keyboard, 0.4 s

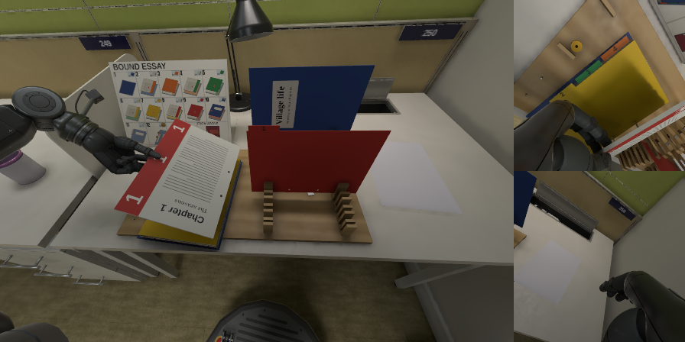R 529 113 93, 0 100 0, 22 0 98, 96, tips 15 -12 123, 21 106 124, 4 106 125, -13 107 122, -28 104 102. L -267 328 328, 98 17 -14, 17 -98 -2, 1, tips 15 -38 125, 24 -53 125, 6 -54 125, -10 -43 56, -22 -41 51. Base. Head 13 40. Camera 497, -3 76 64, 100 4 0

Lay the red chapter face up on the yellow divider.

L> a2 f12 s2 k1 x1
